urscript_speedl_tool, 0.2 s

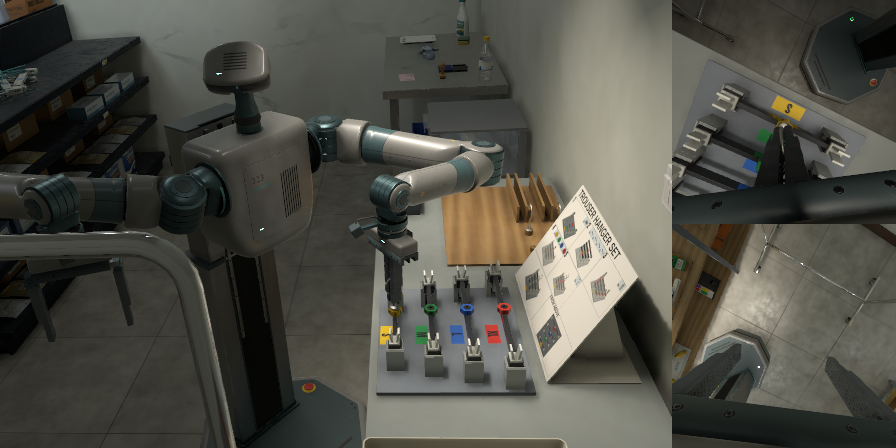R -509 691 978, 0 100 0, -97 0 -26, 128. L 68 849 1241, -1 100 0, -50 0 87, 3. Base. Camera 974, -4 47 88, 100 8 0

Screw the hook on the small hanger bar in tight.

speedl(in_tool([0.000, 0.000, 0.000, 0.00, 0.00, 0.00]), a=5) # right
rq_move(0) # right
speedl(in_tool([0.001, 0.001, 0.001, 0.00, 0.00, 2.10]), a=5) # left
rq_move(255) # left
set_base([0.000, 0.000, 0.00])
